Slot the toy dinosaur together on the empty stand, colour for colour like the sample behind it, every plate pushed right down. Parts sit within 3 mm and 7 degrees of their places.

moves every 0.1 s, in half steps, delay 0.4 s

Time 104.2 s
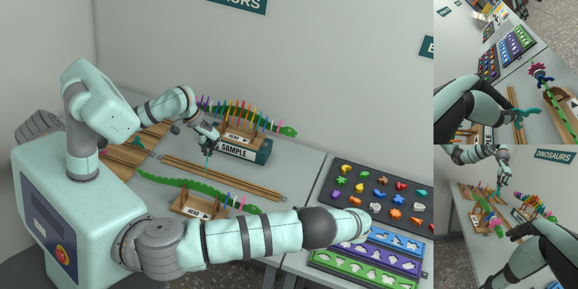C540 R569790514455589502471483594080t513490603i518589604m503590605e559712448 L511783579499600500401499513000t513468605i514456606m506463557e425773580

L506532483
L501522494500502500500
L498510498
hold
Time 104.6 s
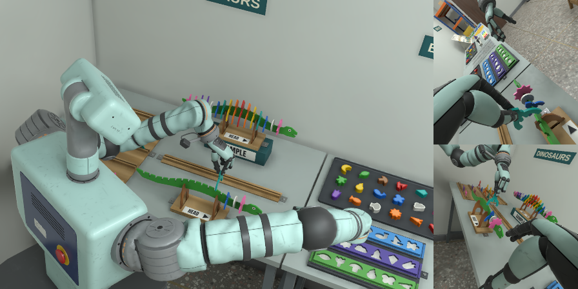C540 R569790513455589502471483594080t513490603i518589604m503590605e559712448 L521789565499600500407499536000t513468605i514456606m506463557e434776574

hold
hold
hold
hold
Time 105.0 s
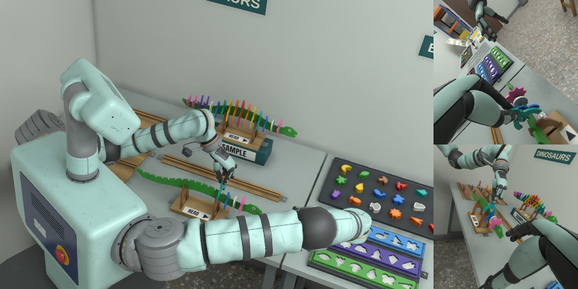C540 R569790513455589502471483594080t513490603i518589604m503590605e559712448 L521794563499600500408499538000t513468605i514456606m506463557e434777572

hold
L496498503
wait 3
L496500499499496496500
L496506499499492494500
L498512500
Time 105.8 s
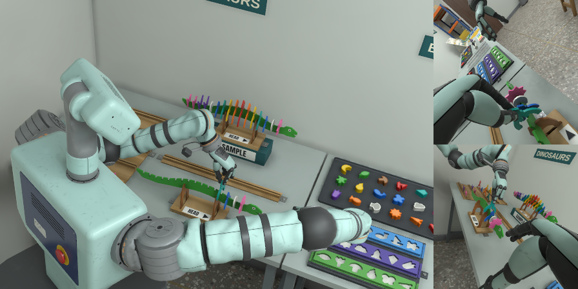C540 R569790513455589502471483594080t513490603i518589604m503590605e559712448 L521794563499600500408499538000t513468605i514456606m506463557e434777572

L498514500
L498514498
L498512498
L498508500
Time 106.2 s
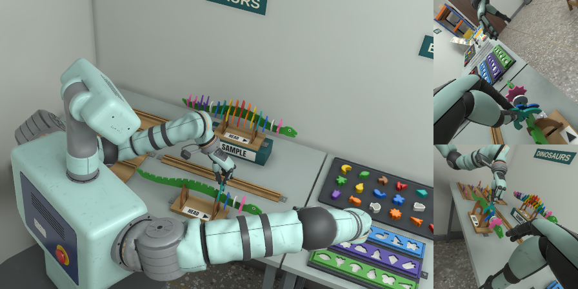C540 R569790513455589502471483594080t513490603i518589604m503590605e559712448 L521795563501600500406501535000t513468605i514456606m506463557e432779571

hold
L498500498
hold
hold
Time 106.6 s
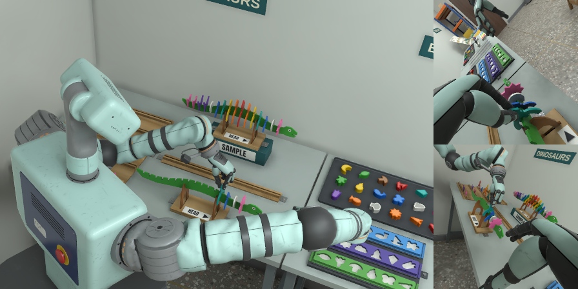C540 R569790513455589502471483594080t513490603i518589604m503590605e559712448 L521799563501600500406501535000t513468605i514456606m506463557e431780570

L496496501
hold
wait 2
L498500500498500500500
L500502502496498501500
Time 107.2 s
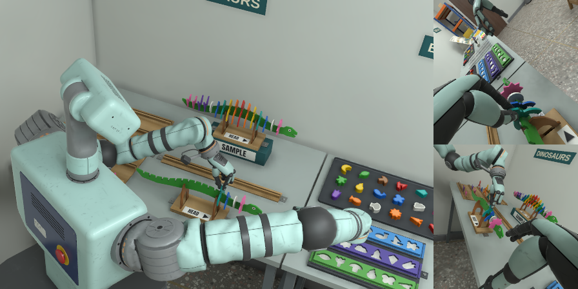C540 R569790513455589502471483594080t513490603i518589604m503590605e559712448 L521800563501600500406501535000t513468605i514456606m506463557e431781570

L498502500
L498500500498500500500
hold
hold
hold
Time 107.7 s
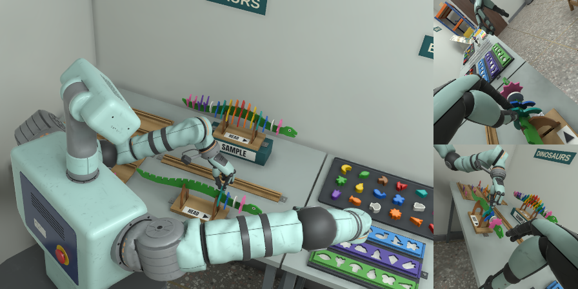C540 R569790513455589502471483594080t513490603i518589604m503590605e559712448 L522800563501600498406502534000t513468605i514456606m506463557e431781570

Lt501495499i501504499m500500499
Lt500501500i500501500m500500499
Li500499500m500500501
Lt500502500i500498500m500500501
Lt500502499i499497500
Lt500502499i499495500
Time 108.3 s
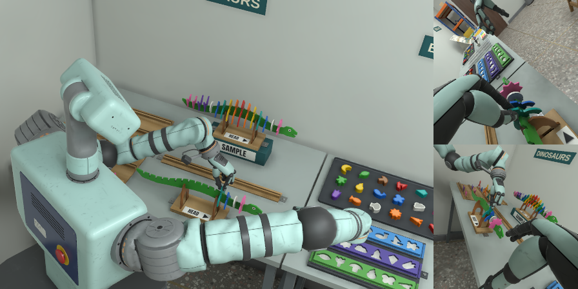C540 R569790513455589502471483594080t513490603i518589604m503590605e559712448 L522800563501600497406502534000t513468605i514455606m506463557e431781570

Lt501504499i499490499m500500502
Lm500500503
Lt500501500i499495499m500500504
Lt500499500i500499500
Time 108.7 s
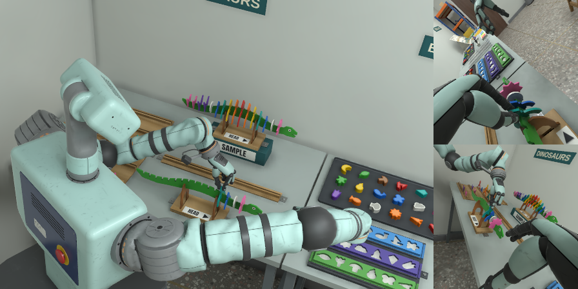C540 R569790513455589502471483594080t513490603i518589604m503590605e559712448 L522801563501600497406502534000t512471605i514456606m506463557e431781570

L496490499
L496474501m500500501e508494501
L493464505500498500500t500499500
L485462512500494500500
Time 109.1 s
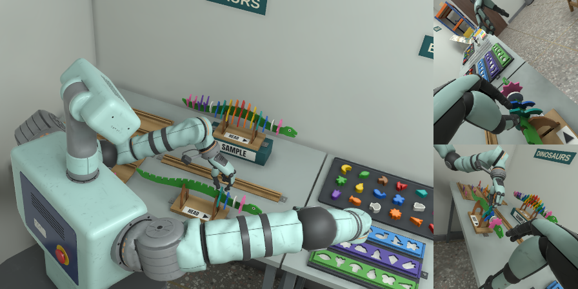C540 R569790513455589502471483594080t513490603i518589604m503590605e559712448 L522801563501600497406502534006t513474604i513448605m506463560e431781570

L471468528500490500500t500502500i500498500
L455478544500484500500
L441488560500476500500
L431494574500472500500e438506518
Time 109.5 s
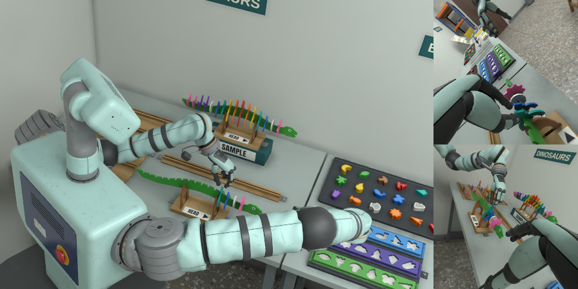C540 R569790513455589502471483594080t513490603i518589604m503590605e559712448 L521796564501600497406502534004t513473604i513449606m506463562e432780570

L426500578500470502500e435506513
L424504581500468502500e433504511
L426506580500468502500e435502509
L426508580500470502500e438500504
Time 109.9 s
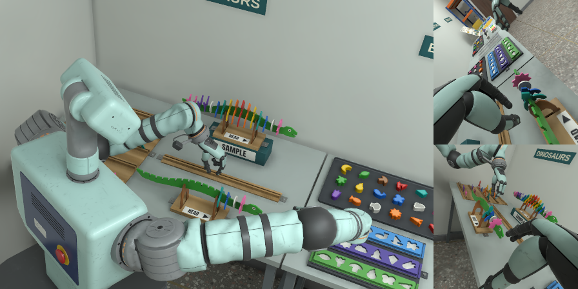C540 R569790513455589502471483594080t513490603i518589604m503590605e559712448 L512792573501600497402502521006t513474604i513447605m506463562e423779576

L426508578502470500500e440500502
L426510578502468500500e443498499
L426510578502468502500e451498498
L426510578500470502500e457496496
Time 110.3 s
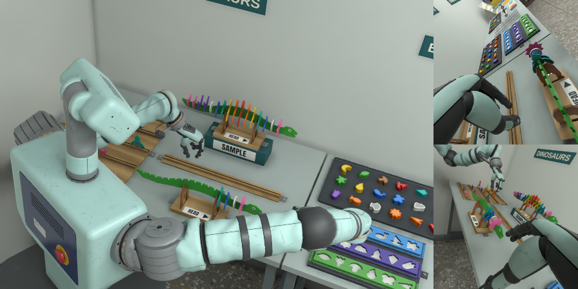C540 R569790514455589502471483594080t513490603i518589604m503590605e559712448 L496793591501600497400501497007t513474604i513447605m506463562e408780578

L426512580500468502500e461496497
L426510580502468502500e465494497
L426510578502470502500e471494498
L426512578502468502500
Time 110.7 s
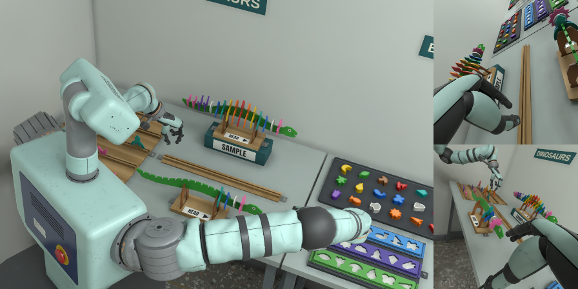C540 R569790514455589502471483594080t513490603i518589604m503590605e559712448 L480795609501600498404501474007t513474604i513447606m506463562e395780578

L428514578500468500500
L428512578500468500500
L428512578502470502500
L428514578502470502500
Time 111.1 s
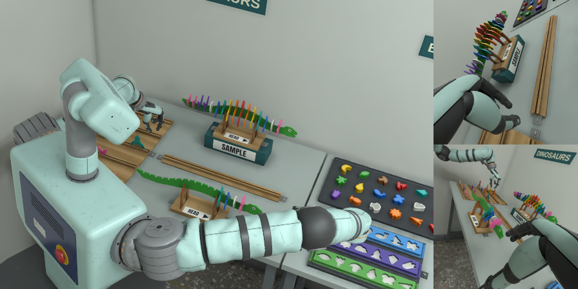C540 R569790514455589502471483594080t513490603i518589604m503590605e559712448 L463798628501600499413500451007t513474604i513447605m506463562e386778577

L428512578502468502500e505490509
L428514578502468502500
L431514574502470502500
L435514569502472502500
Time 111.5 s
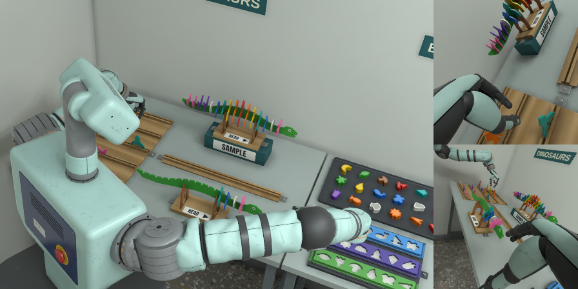C540 R569790514455589502471483594080t513490603i518589604m503590605e559712448 L445802648501600499429500430007t513474604i513447606m506463562e381775578

L444512562502474502500
L454510550502478502500
L466508535502486502500
L479506523500490502500
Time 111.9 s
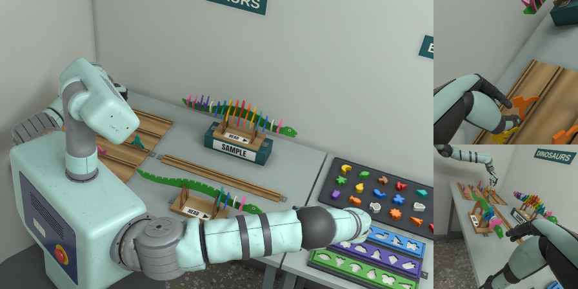C540 R569790514455589502471483594080t513490603i518589604m503590605e559712448 L430806663501600499445500417007t513474604i513447606m506463562e383772581

L489504511500494500500
L496500503
hold
hold
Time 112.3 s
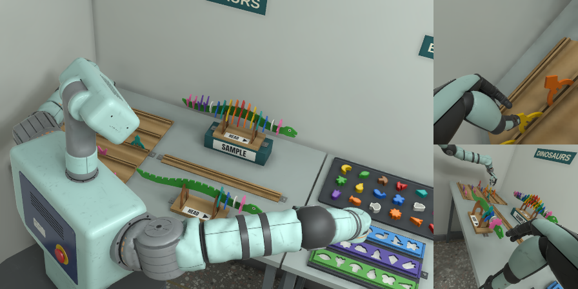C540 R569790514455589502471483594080t513490603i518589604m503590605e559712448 L420809675501600500459500409007t513474604i513447606m506463562e385768585

hold
hold
hold
hold
L501496496
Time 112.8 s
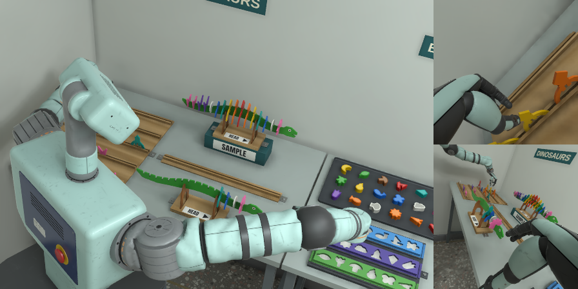C540 R569790514455589502471483594080t513490603i518589604m503590605e559712448 L418810677501600499461500408007t513474604i513447606m506463562e387767586

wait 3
L499500496
L499508496502498502500t500497500i500503500
L499516496i500503499
L499520496t500494499i500506499m500500498
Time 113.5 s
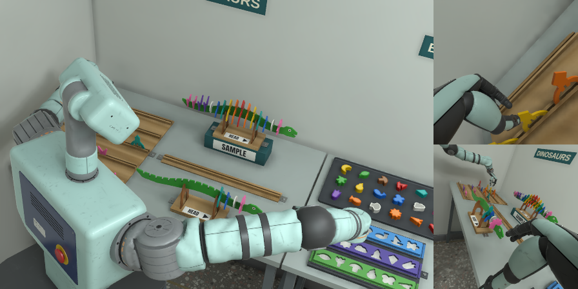C540 R569790514455589502471483594080t513490603i518589604m503590605e559712448 L418810677501600499461500408007t513474604i513447606m506463562e387767586

L500518498t499500500i500501500m500500501
L500512498t500497499i500504499m499500500
L499506496t500501501i500499501m500500501
Lt500498499i500502499
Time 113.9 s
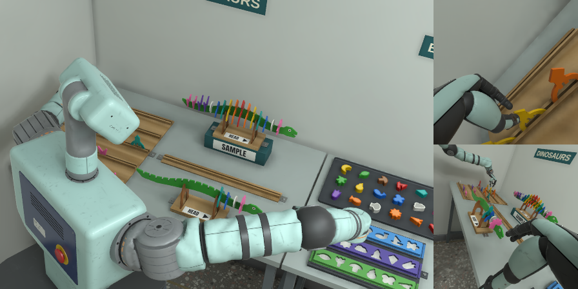C540 R569790514455589502471483594080t513490603i518589604m503590605e559712448 L418813676500600500462500408003t513472604i513450605m506463562e387768585

Lt501496499i501503499m500500498
Lt500498500i500502500m500500501
Lt500498501i500502501
Lt500501500i500499500m500500501
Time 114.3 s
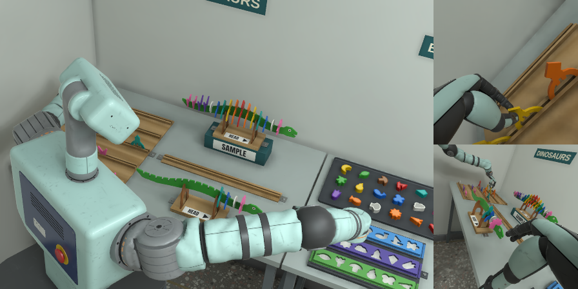C540 R569790514455589502471483594080t513490603i518589604m503590605e559712448 L418816676500600500462500408000t513470604i513452605m505463562e388769585

L500496498t500498499i500502499m500500498
hold
Lt500495499i500505499m500500497
Li501505499m500500497
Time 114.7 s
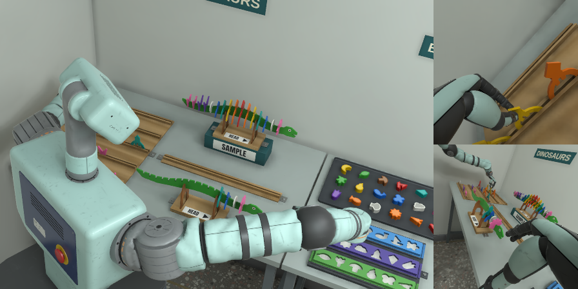C540 R569790514455589502471483594080t513490603i518589604m503590605e559712448 L419816676500600500462500408000t513469604i514453605m505463562e388769585

hold
Lm500500497
L500494498
L500480498m500500498
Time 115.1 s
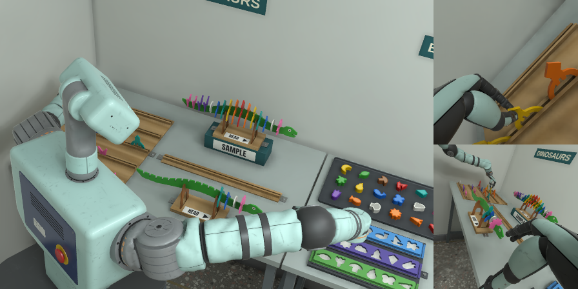C540 R569790514455589502471483594080t513490603i518589604m503590605e559712448 L419816676500600500462500408000t513468604i514454605m505463559e388769585

L501464496500502500500
L508456485500504500500
L517450476500508500500
L533446457500516500500
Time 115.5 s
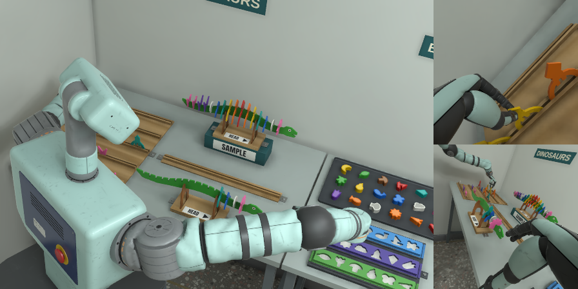C540 R569790514455589502471483594080t513490603i518589604m503590605e559712448 L419815676500600500462500407000t513468604i514455605m505463557e388769585

L549444441500524500500
L559448430500528500500
L564452423498530500500
L568458420498532500500
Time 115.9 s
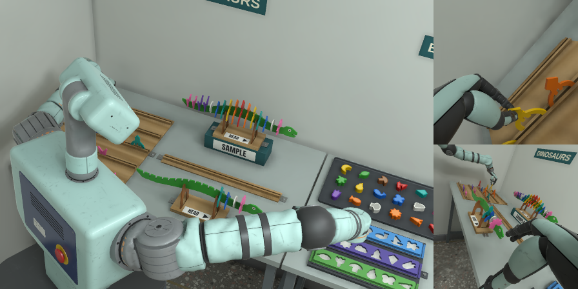C540 R569790514455589502471483594080t513490603i518589604m503590605e559712448 L422806673500600501457500410000t513468604i514455605m506463556e385769584

L570462420498532498500e505510495
L570464418498534498500e512510498
L570466418498534500500
L570470416498532500500
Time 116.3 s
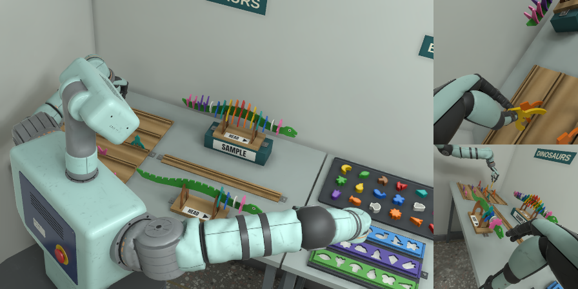C540 R569790514455589502471483594080t513490603i518589604m503590605e559712448 L437794655499600501437500423000t513468604i514455605m506463556e380771581

L570472416498534498500
L572474418498534498500e529500508
L572474418498534500500e538500509
L573476416498534500500t501495499e542500513
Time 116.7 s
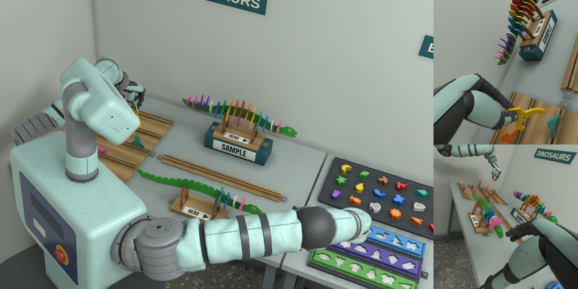C540 R569790514455589502471483594080t513490603i518589604m503590605e559712448 L451788640499600501422500438000t513468604i514455605m506463556e382772581

L573480416498534498500e544500512
L573482416498534498500e550500512
L572482416498534500500e556498509
L572484416500534500500e561500506
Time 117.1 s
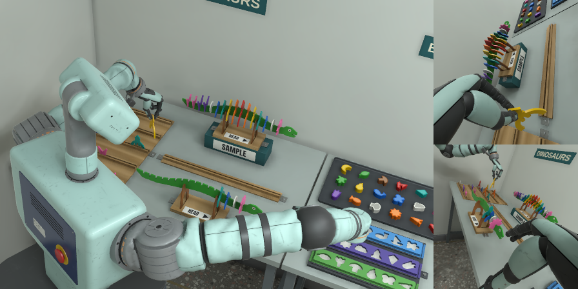C540 R569790514455589502471483594080t513490603i518589604m503590605e559712448 L466783622499600501408499460000t513468604i514455605m506463556e387772582

L573488414500534498500e567500501
L573492414498534498500e570502497
L572494416498534500500e574502492
L570500418498534500500e575504486
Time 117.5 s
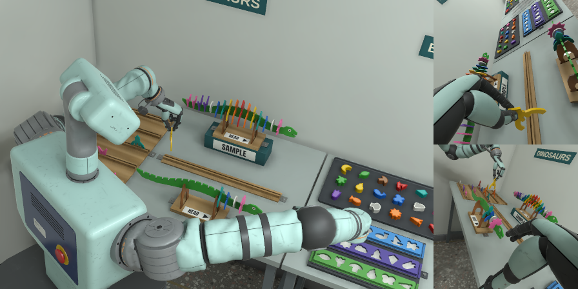C540 R569790514455589502471483594080t513490603i518589604m503590605e559712448 L485780601498600501401498488000t513467604i514454605m506463556e400772585

L570506418500534498500e574506480
L564516423500530498500e567510473
L556524432500526500500e558514468
L542532448500522498500
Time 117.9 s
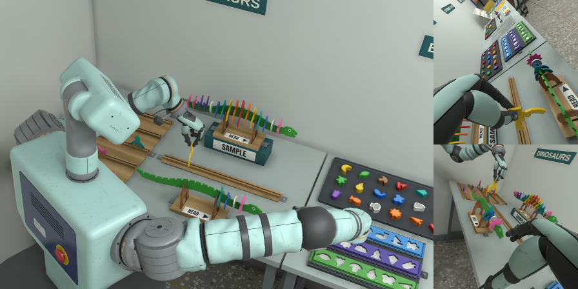C540 R569790514455589502471483594080t513490603i518589604m503590605e559712448 L501780583498600501401498514000t513467604i514454605m506463556e416772584

L527538464498514498500
L513534480498508500500
L503524494
L498512498
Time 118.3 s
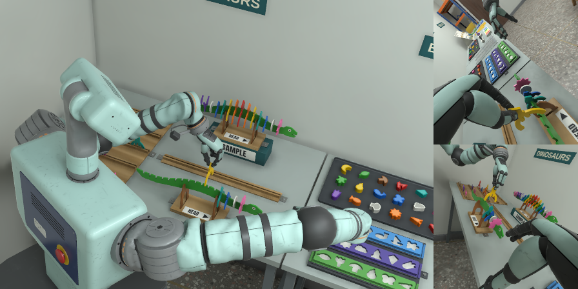C540 R569790513455589502471483594080t513490603i518589604m503590605e559712448 L513784569498600501405498532000t513467604i514454605m506463556e427773579

hold
hold
hold
hold
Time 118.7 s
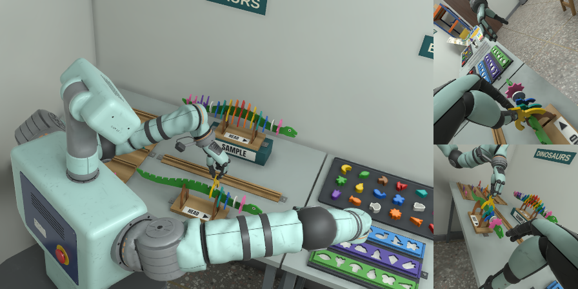C540 R569790513455589502471483594080t513490603i518589604m503590605e559712448 L516791565498600501407498538000t513467604i514454605m506463556e430777575

hold
hold
L496496501
hold
L496498501
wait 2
L498500500499492494500
L498504500499484490500
L498508500
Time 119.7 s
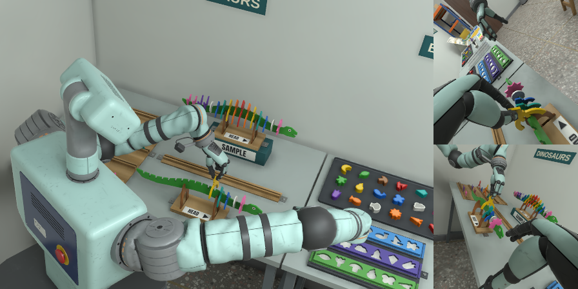C540 R569790513455589502471483594080t513490603i518589604m503590605e559712448 L516792565498600501407498537000t513467604i514454605m506463556e430777574

L496514499t502496498
L498514498
L498512500
L498508500
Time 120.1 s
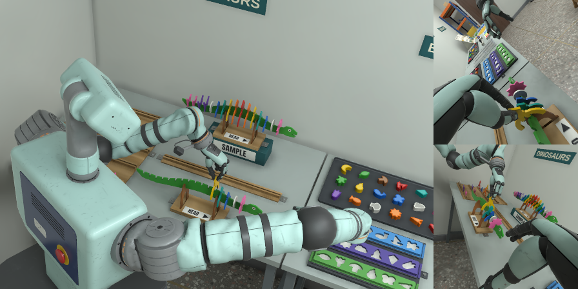C540 R569790513455589502471483594080t513490603i518589604m503590605e559712448 L516793566503600500405503531000t513467604i514454605m506463556e427780573

L498504498
hold
L498498500
hold
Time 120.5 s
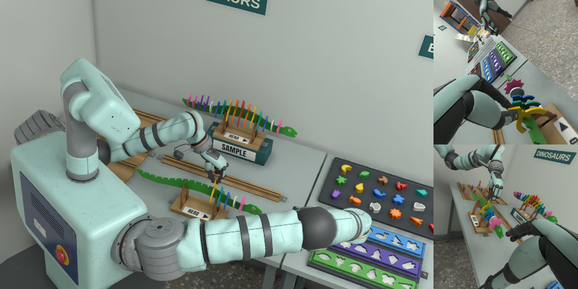C540 R569790513455589502471483594080t513490603i518589604m503590605e559712448 L516796566503600500405503531000t514467604i514454605m506463556e427781572

hold
hold
hold
L498490498
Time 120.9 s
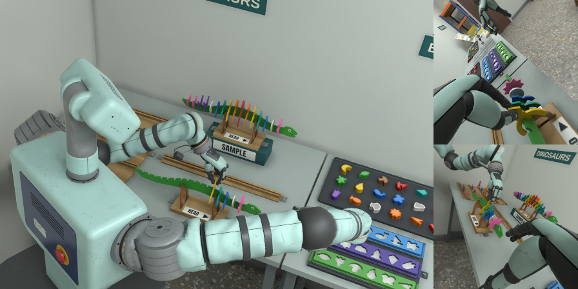C540 R569790513455589502471483594080t513490603i518589604m503590605e559712448 L516797566503600500405502531000t514467604i514454605m506463556e426781571

L498484498
L498482500
L496482501
L496482501e506498501
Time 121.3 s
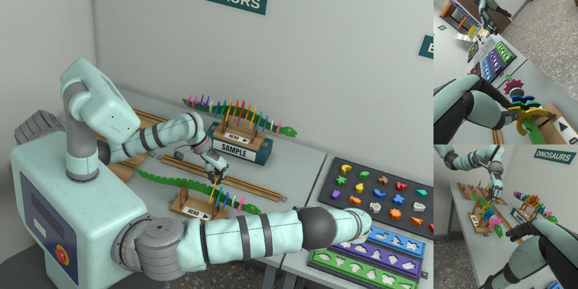C540 R569790513455589502471483594080t513490603i518589604m503590605e559712448 L516797565503600500405502531000t514467604i514454605m506463556e426781571

L498482500t500496499
L498488498
hold
hold
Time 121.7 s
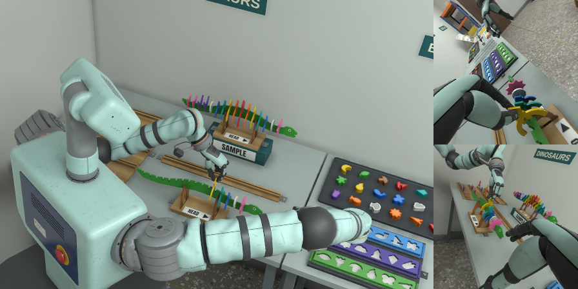C540 R569790513455589502471483594080t513490603i518589604m503590605e559712448 L516793566503600500405502531000t514467604i514454605m506463556e427780573

hold
hold
hold
hold
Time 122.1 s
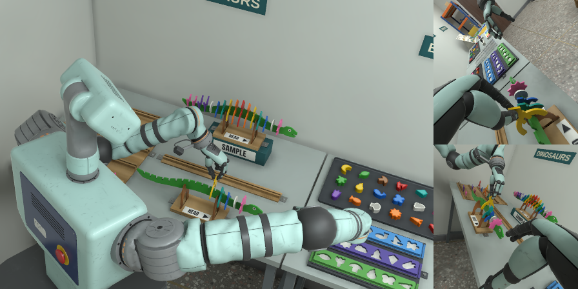C540 R569790513455589502471483594080t513490603i518589604m503590605e559712448 L516792565503600500405503531000t514467604i514454605m506463556e428780573

hold
hold
hold
hold
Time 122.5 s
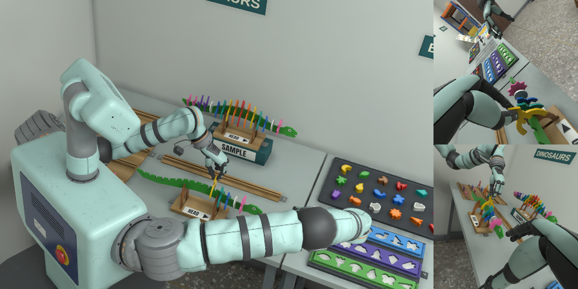C540 R569790513455589502471483594080t513490603i518589604m503590605e559712448 L516792565503600500405503531000t514467604i514454605m506463556e428780573

hold
hold
hold
L498498498495510491500
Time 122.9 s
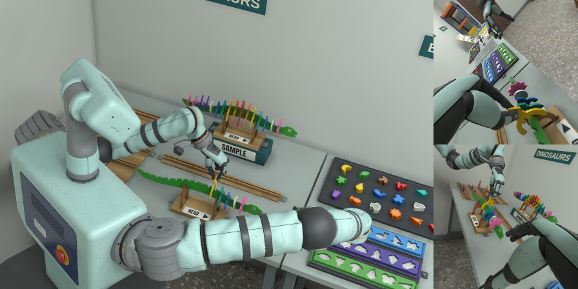C540 R569790513455589502471483594080t513490603i518589604m503590605e559712448 L516792565503600500405503531000t514467604i514454605m506463556e428780573

L496502499491518481500
L496506501494512487500
L496508501
L498506500500500498500
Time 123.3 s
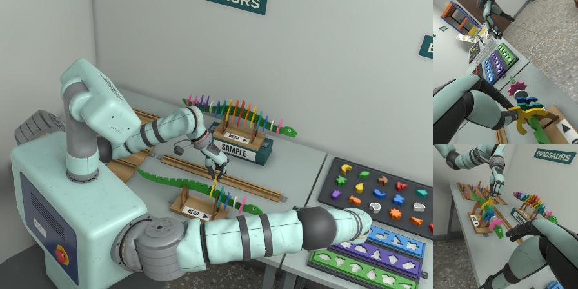C540 R569790513455589502471483594080t513490603i518589604m503590605e559712448 L516792565504600500405504532000t514467604i514454605m506463556e428780573

L498504498
L498502498
hold
hold
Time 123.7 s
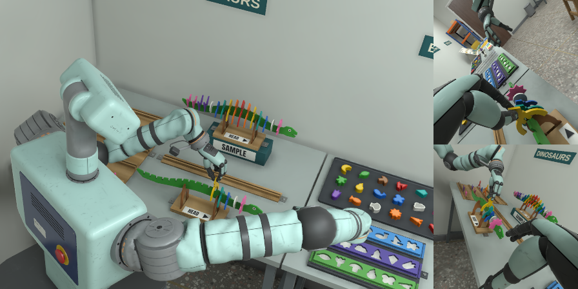C540 R569790514455589502471483594080t513490603i518589604m503590605e559712448 L516794565512599495409512539000t514467604i514454605m506463556e425783571

hold
Lt499497499i500505498
hold
L498500500
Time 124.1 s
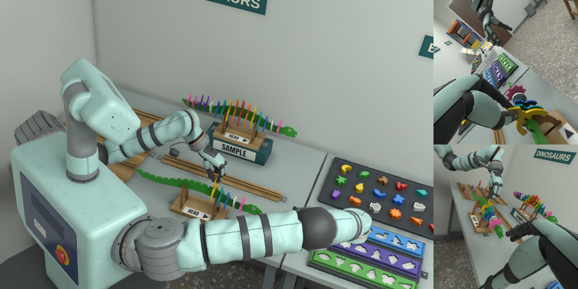C540 R569790513455589502471483594080t513490603i518589604m503590605e559712448 L516795565512599495409513538000t514467604i514454605m506463556e425783570

L496506501502502500500
L496510501
L498508500
hold
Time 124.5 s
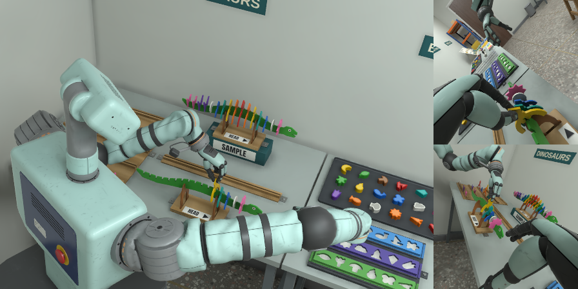C540 R569790513455589502471483594080t513490603i518589604m503590605e559712448 L516795565512599495409513538000t513468604i514455605m506463556e425783570

hold
hold
hold
hold
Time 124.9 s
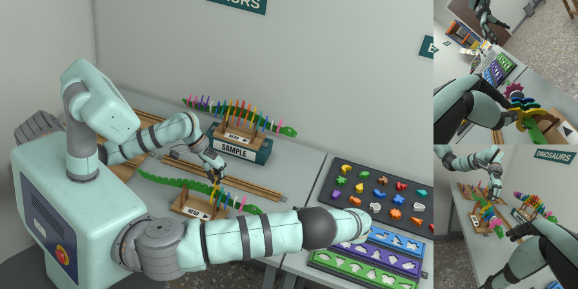C540 R569790513455589502471483594080t513490603i518589604m503590605e559712448 L516797565512599496409512539000t513468604i514455605m506463556e424784570

hold
L498502498503490504500
L500506498505480509500
L500504500t501496499
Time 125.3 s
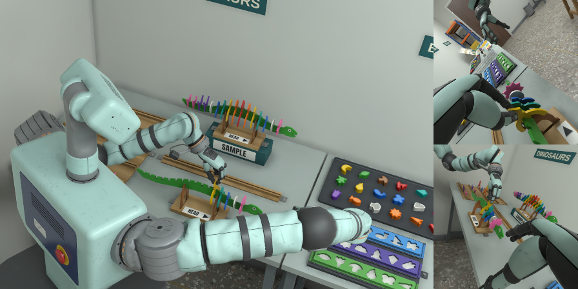C540 R569790513455589502471483594080t513490603i518589604m503590605e559712448 L516797565512599496409512539000t513468604i514455605m506463556e424784570

L498502500500496502500
hold
hold
hold
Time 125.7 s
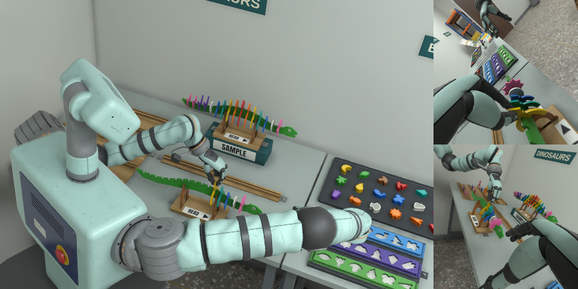C540 R569790513455589502471483594080t513490603i518589604m503590605e559712448 L516798565508600499405508532000t513468604i514455605m506463556e425784569

Lt500498499i500502499
Lt500499500i500501500
Lt500501500i500499500
Lt500502500i500498500
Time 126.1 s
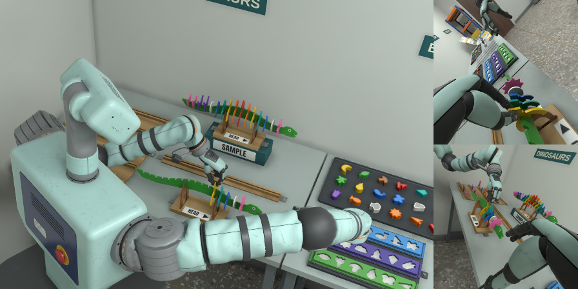C540 R569790513455589502471483594080t513490603i518589604m503590605e559712448 L516799565507600499405507531000t513468604i514455605m506463556e425784569

Lt500503500i500498500
Lt500502500
Li499498500m500500501
Li499497500m500500502
L498490498t500501500
